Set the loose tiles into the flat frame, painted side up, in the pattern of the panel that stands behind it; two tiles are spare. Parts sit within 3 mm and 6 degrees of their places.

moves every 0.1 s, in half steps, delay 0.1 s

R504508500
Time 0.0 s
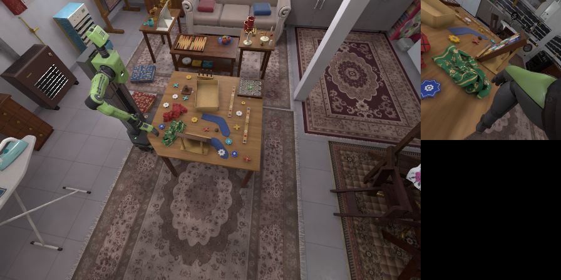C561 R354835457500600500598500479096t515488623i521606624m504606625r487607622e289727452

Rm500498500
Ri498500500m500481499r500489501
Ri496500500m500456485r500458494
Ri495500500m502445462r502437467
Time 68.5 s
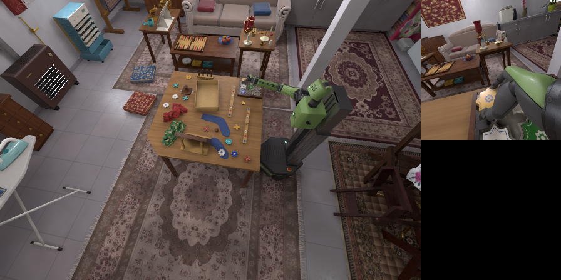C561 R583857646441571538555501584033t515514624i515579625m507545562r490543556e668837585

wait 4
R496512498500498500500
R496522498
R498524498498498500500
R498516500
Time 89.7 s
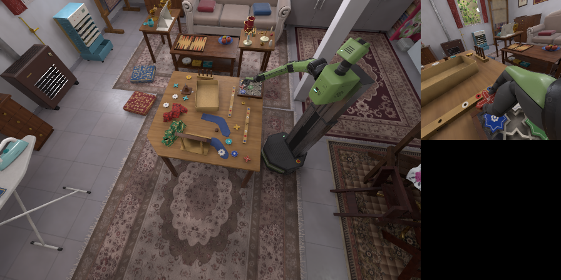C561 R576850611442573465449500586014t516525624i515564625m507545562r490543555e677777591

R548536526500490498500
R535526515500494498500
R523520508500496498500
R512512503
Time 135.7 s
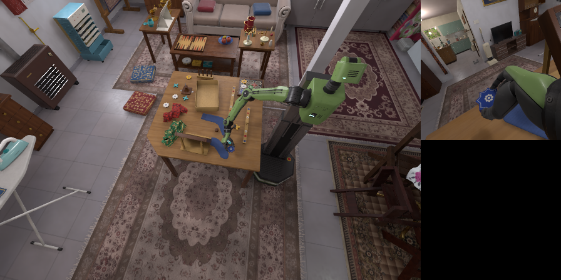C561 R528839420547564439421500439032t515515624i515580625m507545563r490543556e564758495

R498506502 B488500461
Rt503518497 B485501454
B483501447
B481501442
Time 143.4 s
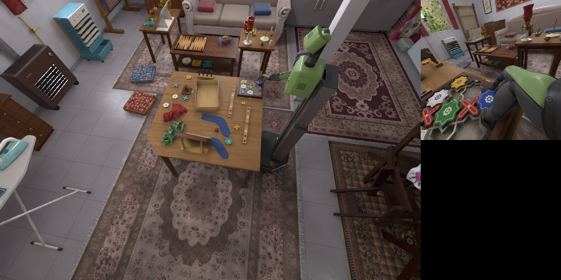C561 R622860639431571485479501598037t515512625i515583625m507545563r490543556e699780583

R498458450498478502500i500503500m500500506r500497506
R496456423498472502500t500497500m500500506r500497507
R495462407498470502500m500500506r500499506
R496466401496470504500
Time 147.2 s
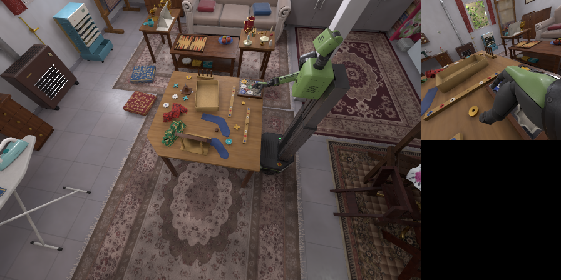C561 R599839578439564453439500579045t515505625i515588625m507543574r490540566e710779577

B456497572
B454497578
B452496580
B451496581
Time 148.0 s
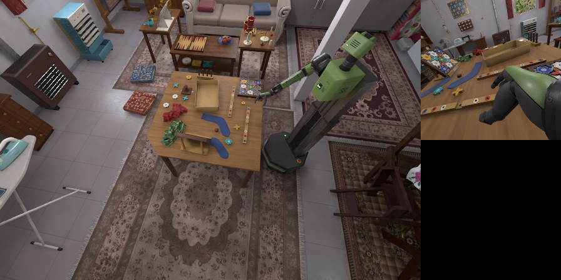C561 R607839536465564432411500546045t515505625i515588625m507543574r490540566e708779582

B460497566
B463497561
B467498554
B471498546
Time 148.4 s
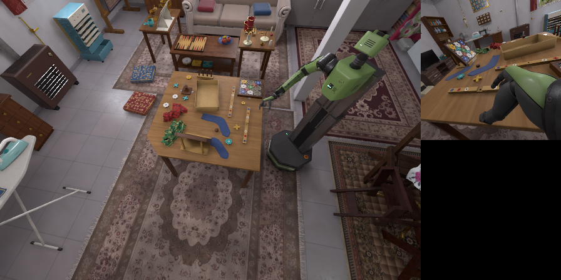C561 R617839518481564426403500525045t515505625i515588625m507543574r490540566e705779585

B477498538
R496506500 B483499527
B489499518
B495499510
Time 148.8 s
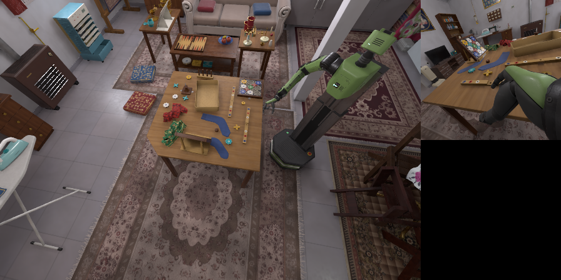C561 R623839512487564425401500517046t515505625i515588625m507543574r490540566e705779586

B502499508
R494506500 B510499513
B519500524
B528500537
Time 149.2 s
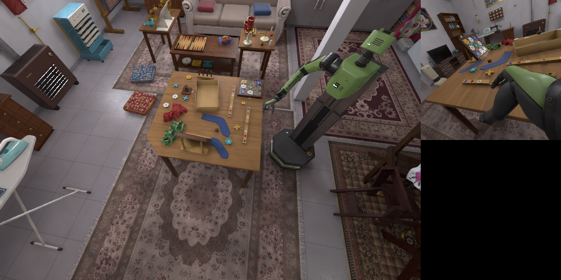C561 R621839509488564424401500515046t515505625i515588625m507543574r490540566e703779585

B536501547
R492506493 B544502555
B551503562
B558504566
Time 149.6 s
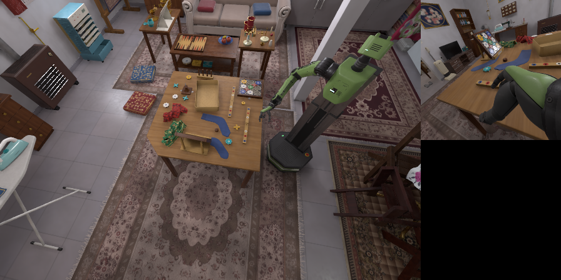C561 R607838478500564423400500500046t515505625i515588625m507543574r490540566e674779565

B563504570
B567505574
B569506579
B569506581
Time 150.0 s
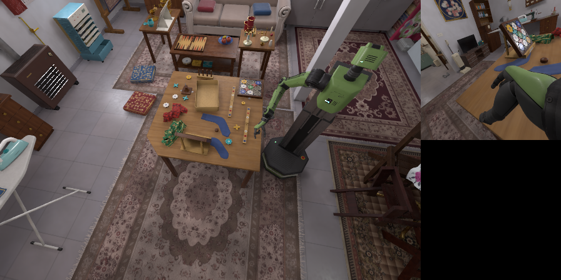C561 R592839431517564425402500478046t515505625i515588625m507543574r490540566e641779531

B570507579
R502502498500500502500 B570507578
B567506574
R500504496500500500500 B565506568
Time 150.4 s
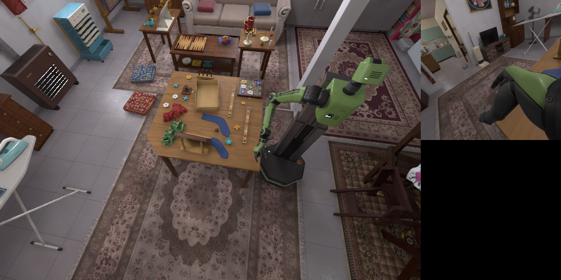C561 R591839379534564431410500456046t515505625i515588625m507543574r490540566e614779487

B561505564
B556505558
B549504551
B542504543
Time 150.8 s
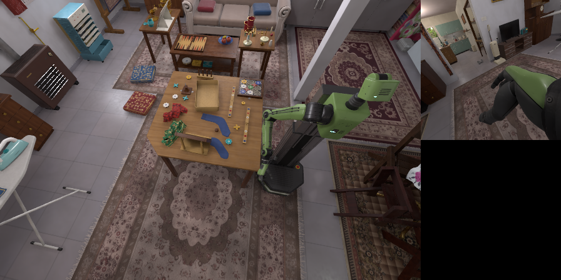C561 R598839336546564439420500440046t515505625i515588625m507543574r490540566e601779447

R500504500 B534503533
B526502524
B517502514
R500502502 B508502506
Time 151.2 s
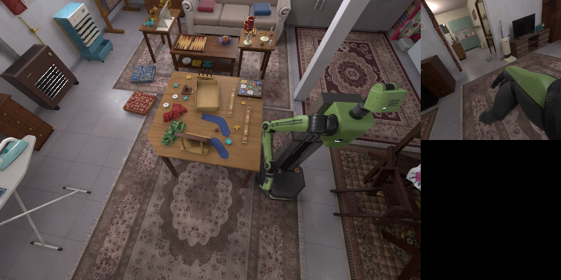C561 R604839317551565443426500433046t515505625i515588625m507543574r490540566e597779428

B503502500
B504502495
B509502491
B515502485
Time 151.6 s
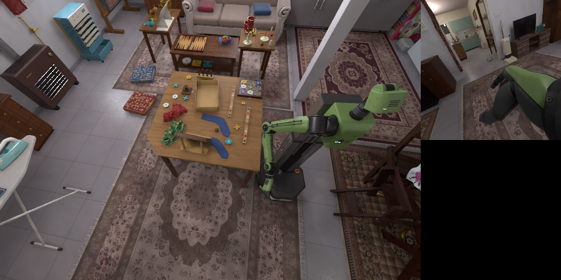C561 R603839317551564443425500434046t515505625i515588625m507543574r490540566e597779427

B519501477
R498506494 B524501468
B528500461
B532500454
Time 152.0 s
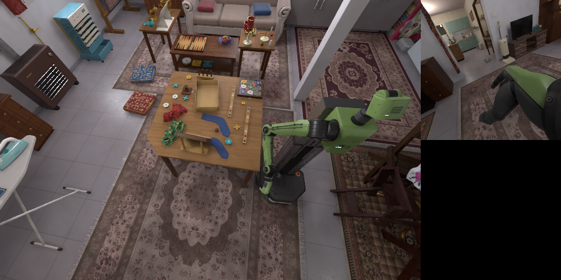C561 R597839311548564440422500438046t515505625i515588625m507543574r490540566e597779421

B536499449
R498504496 B541498445
B544497441
B548497439
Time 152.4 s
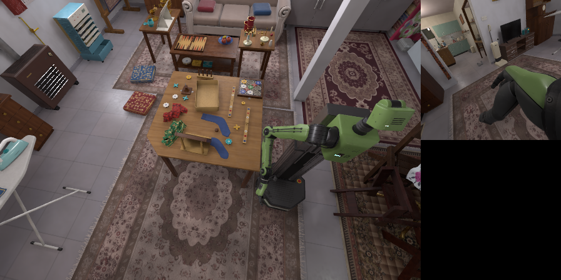C561 R583839306539564434414500449046t515505625i515588625m507543574r490540566e598779416

B552496437
B555495434
B558495432
B561494432
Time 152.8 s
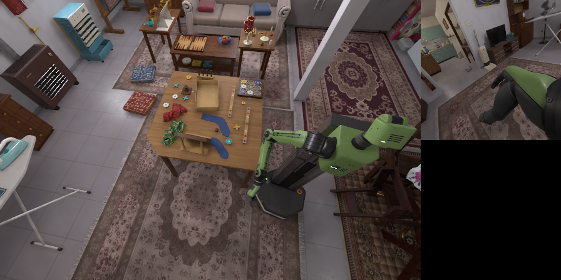C561 R564839303527564428406500465046t515505625i515588625m507543574r490540566e598779408

B564494430
B566494430
B569494429
B571493428
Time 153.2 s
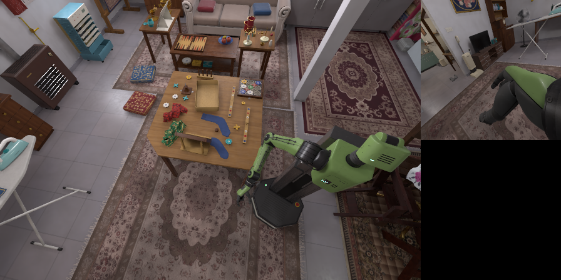C561 R544839303513564425402500483046t515505625i515588625m507543574r490540566e597779402

B572493427
B573493427
B574493427
B575493426
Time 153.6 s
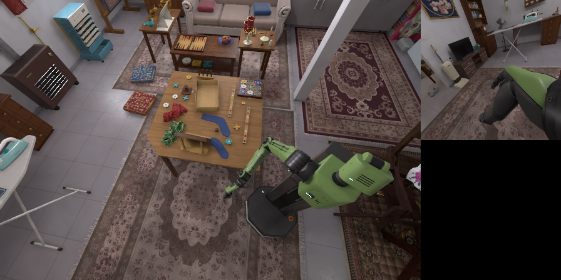C561 R515839309493564424400500509046t515505625i515588625m507543574r490540566e591779390

B576493425
B576493425
B576494426
B576494425
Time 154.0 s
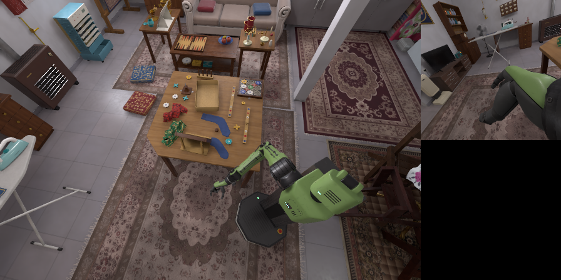C561 R491839320476564428405500532046t515505625i515588625m507543574r490540566e583779381

B575494425
B574494426
B573494428
B571494429
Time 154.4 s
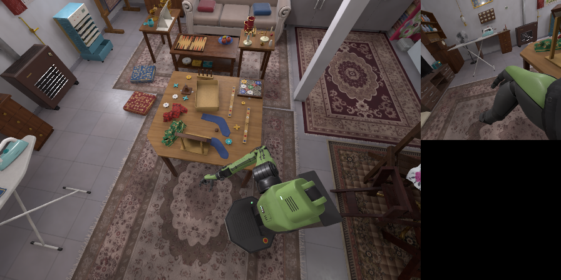C561 R470839337459564435416500553046t515505625i515588625m507543574r490540566e574779374

B569495433
B567495436
B565495436
B563496439
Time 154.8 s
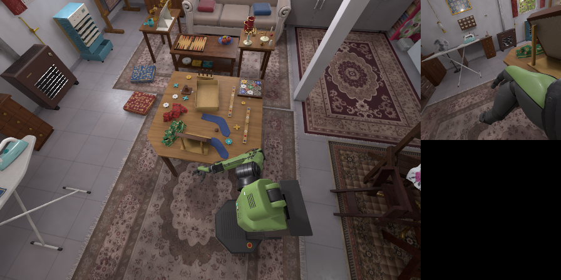C561 R457839354447564444427500569046t515505625i515588625m507543574r490540566e567779371

B561497444
R498504500 B558497446
B555497447
B551498451
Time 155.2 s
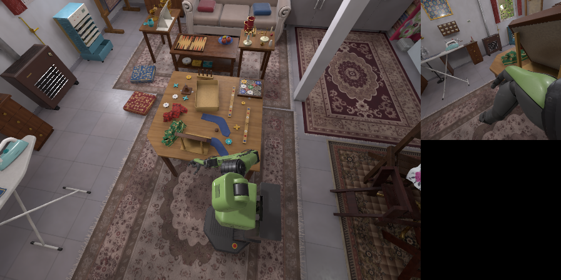C561 R446839375437564457443500582046t515505625i515588625m507543574r490540566e556779368

B547498456
B544498458
B540499462
B536499467
